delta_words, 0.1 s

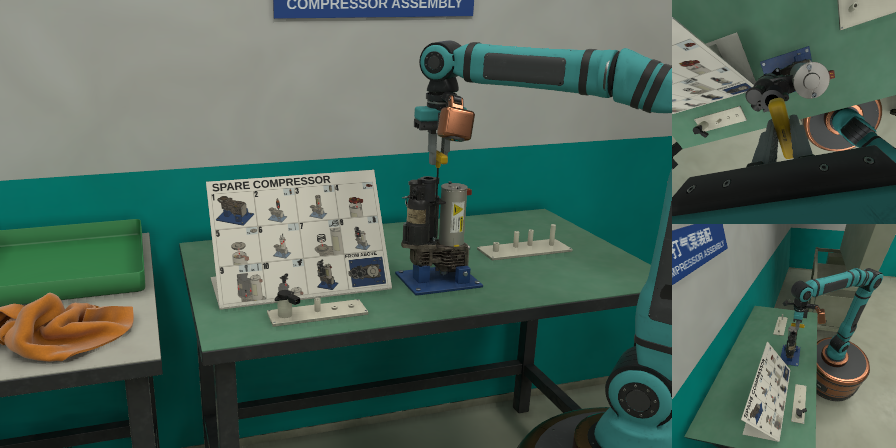R 238 380 1585, 0 100 0, 97 0 22, 17. Camera 1444, 0 32 95, 100 0 0

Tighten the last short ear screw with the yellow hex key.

R down 3 close 17
